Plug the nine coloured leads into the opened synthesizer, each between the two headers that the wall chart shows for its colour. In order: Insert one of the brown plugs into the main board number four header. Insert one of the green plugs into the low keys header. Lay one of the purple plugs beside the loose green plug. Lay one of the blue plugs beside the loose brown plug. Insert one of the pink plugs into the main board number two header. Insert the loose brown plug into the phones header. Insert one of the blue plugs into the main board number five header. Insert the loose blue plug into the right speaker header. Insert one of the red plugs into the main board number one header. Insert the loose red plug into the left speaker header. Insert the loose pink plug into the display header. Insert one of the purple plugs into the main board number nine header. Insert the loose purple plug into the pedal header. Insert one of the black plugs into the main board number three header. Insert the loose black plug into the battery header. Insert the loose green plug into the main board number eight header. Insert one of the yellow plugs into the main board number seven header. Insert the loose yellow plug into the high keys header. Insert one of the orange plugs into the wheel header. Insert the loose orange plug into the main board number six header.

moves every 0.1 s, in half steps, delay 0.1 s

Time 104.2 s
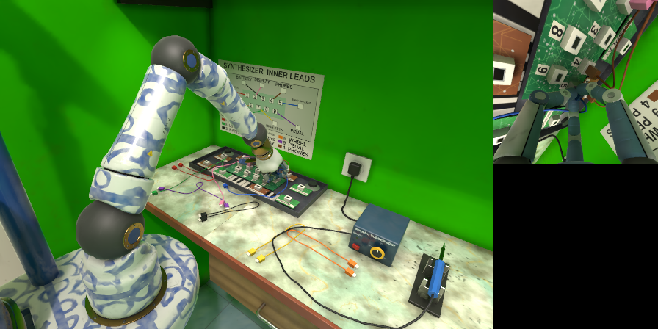C528 R532627466537581546552441562006t500493643i512504646m487504645e465521395

Rt500483505i506508501m495507501
Rt500483506i504504501
Rt500482507i501501501m499501501
R497504497t500480507i500499500
R491494490t500490503i499499500
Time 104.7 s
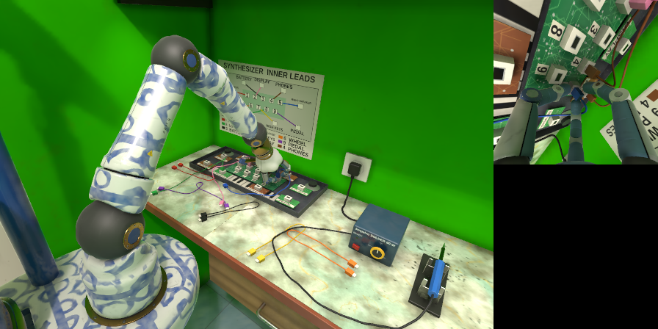C528 R532627466537581546552441562026t500479646i518511647m482511647e465521395

R483484483t500496502
R474472484t500499501
R471464487t500504499i497498500m503498500
R479456492497500501500t500509499i495497500m505497500
R492446499495500502500t500508499m505497500
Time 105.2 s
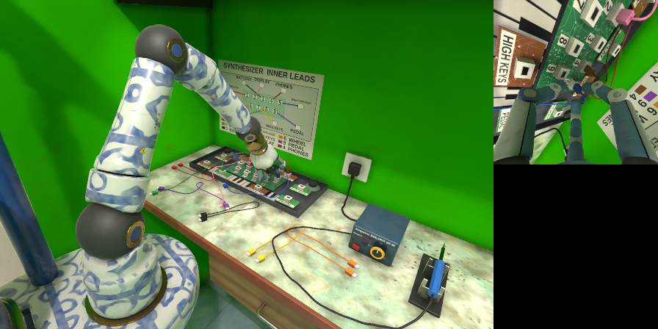C528 R526620462537581546552441562025t500476648i516509647m484510647e460516391

R487428499491500507500t500507499i495497499m505497499e433492506
R472420494487500510500t500507499i495497499m505497499e432490499
R437454484480500514500i496497500m505497500e438492495
R407502475474500518500t500505500i496498500m504497500e443498497
R395538472471500519500t500505500i496498500m504497500
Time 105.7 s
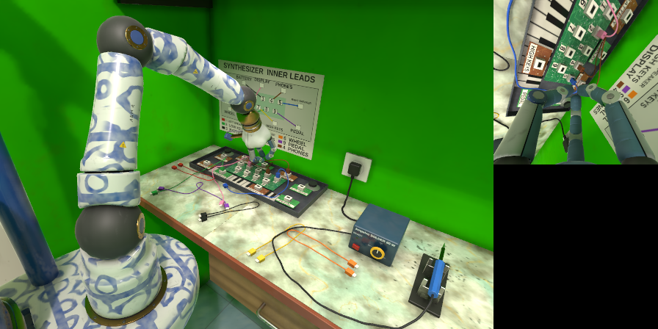C528 R516606459529589536557454568007t500488646i509505646m491506647e443513390

R395554472473500520500t500505500i496498500m505497500
R407566475476502518500t500505500i496498500
R421570478476500517500t500501499i498499499m503499498
R446572485480500514500t500505498i494496497m507496496
R475564492487500510500
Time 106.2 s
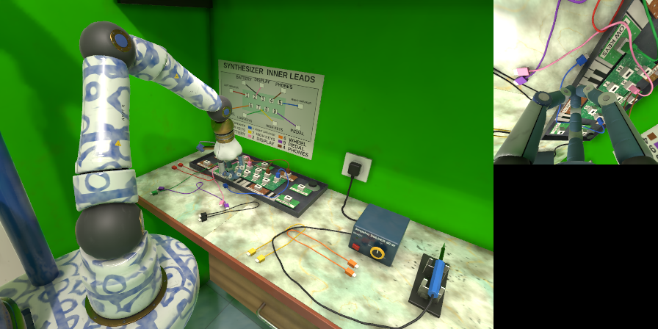C528 R491622452514598515562479575000t500492647i507504647m493504647e433516393

R493548497493500508500i494497497
R498530499496500505500t500505498i494497497
R500514500
R500504500
hold
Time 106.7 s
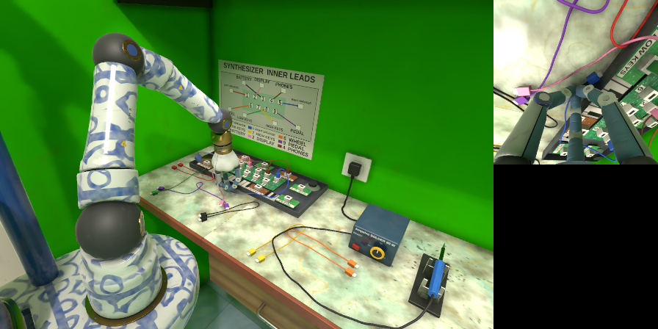C528 R489631451510599510563486576000t500493647i507504647m494504647e435521400

R500500500
hold
R500502500
R500506500
R500508500
R500508500t500507496i490494494m510494494
R500508500t500514492i482490488m519489487
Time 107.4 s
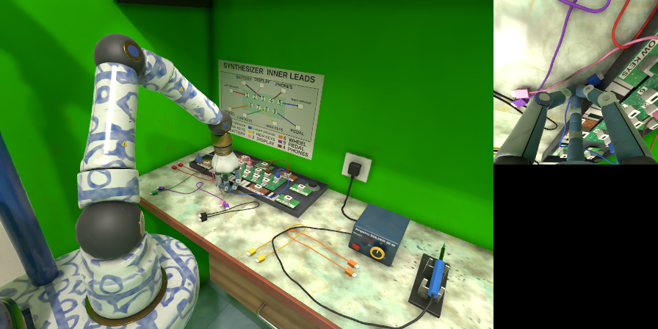C528 R489632452510599510563486576000t500493647i506504647m494504647e435521401

R500500500t500520487i475485480m525485480
hold
Ri476486481
Rt500519488
hold
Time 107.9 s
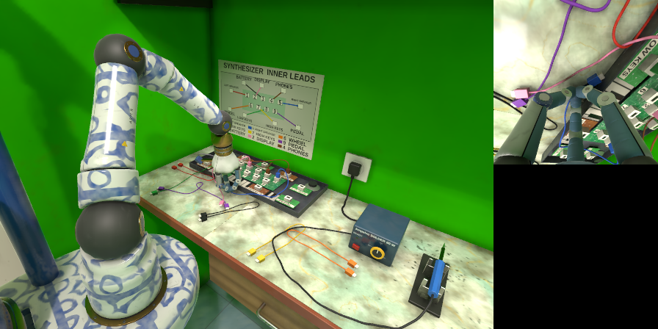C528 R489632452510599510563486576000t500494646i505503647m495503647e435521401

hold
R501500498
R504500491
R507500481498504499500
R511502472498506499500
R515502467500506500500
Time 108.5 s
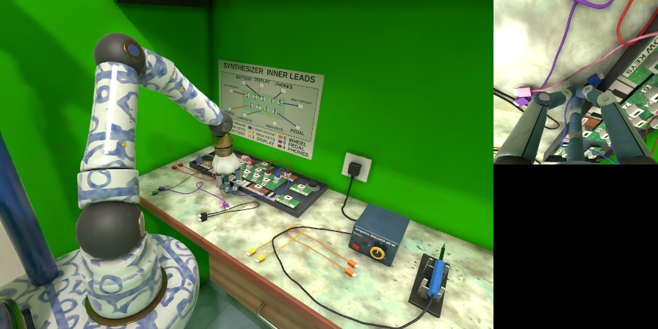C528 R490632450510599509564486575000t500494646i505503647m495503647e435521400

R516502465500506500500
R515502467500508500500
R513502471
R511502478498504499500
R505504487
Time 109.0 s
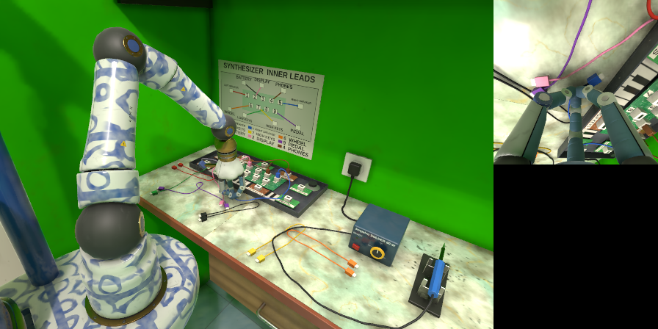C528 R493633441511599509568486572000t500494646i505503647m495503647e438518397

hold
hold
R500498500500500500500
R500488500t500516490i479488484m521487484
R502478501t500507495i490494492m511494492
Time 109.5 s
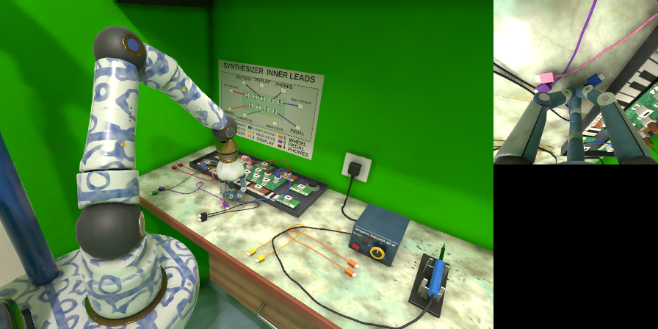C528 R494632440511599508569486571000t500494646i505503647m495503647e438518396

R502482501t500498499i501501498m499501498
Rt500495500i504503500m495503500
hold
hold
R498484499503508503500t500497500i503502500m497502500
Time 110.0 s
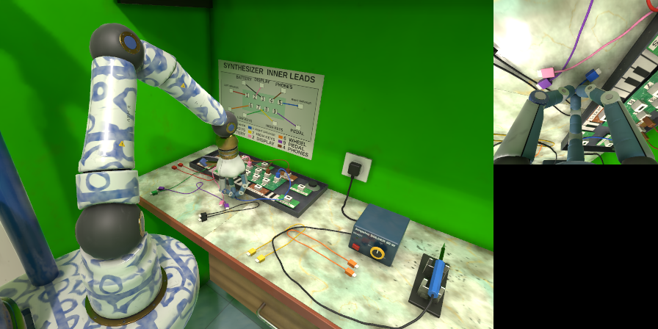C528 R494629440511599508569486571005t500489646i509505646m491505646e437516395

R498464499506516507500t500493500i507504500m494504500
R499440497511524511500
R500428496515534517500
R501436496517544522500m498501500
R503452497518552526500
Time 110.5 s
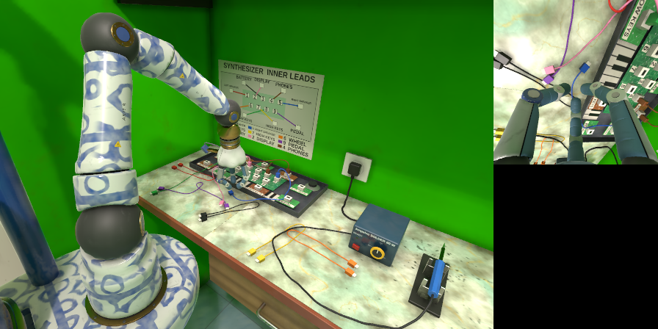C528 R493618439506599515582487556020t500482646i515509646m485509647e438511386

R504474495519554529500
R502490494520554531500e516494487
R502498494517554532500
R504500495515552534500
R504502495514552535500
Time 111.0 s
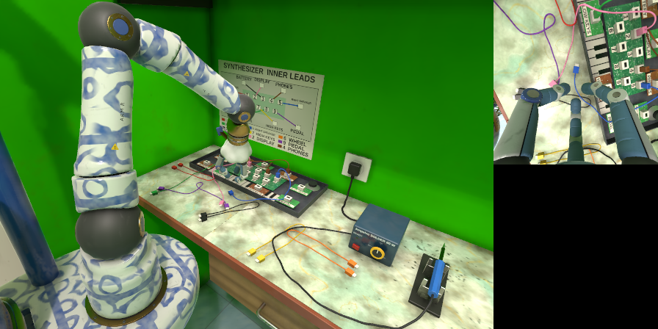C528 R493611439491594533599506509021t500481646i516509646m484509647e442508380

R504504495513550537500
R502504494512548541500
R502504494511548543500
R504506495509546542500
R504510495509546544500
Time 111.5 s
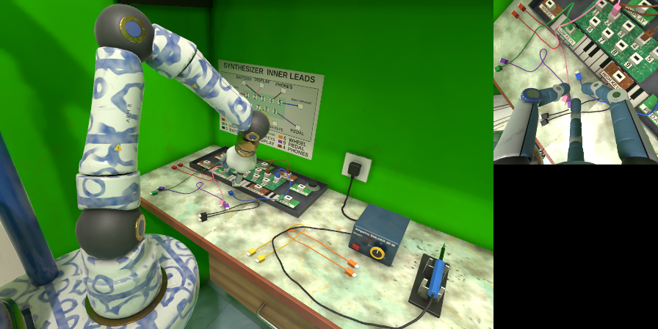C528 R494612438478584550584542466021t500481646i516509646m484509647e448509381

R501520496509542544500
R501530496508538542500e534528541
R501536496505532536500e534532545
R501536496504524529500
R501530498502516522500
